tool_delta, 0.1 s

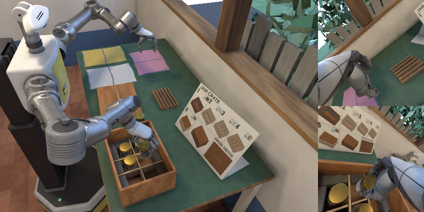R -44 876 677, 0 100 0, 97 0 -26, 49, tips 13 19 134, 25 83 135, 7 86 136, -11 79 131. L -54 752 1324, 0 100 0, -96 0 -28, 69, tips 12 -8 134, 25 -94 136, 6 -94 135, -11 -94 131. Base. Camera 1046, 2 68 73, 100 -2 0

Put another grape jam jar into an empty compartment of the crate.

R500500511500500500485t500529493i498483496m500491498r501496499 L500500500500500500499t500501500i500500500m500500500r500500500 B500500500
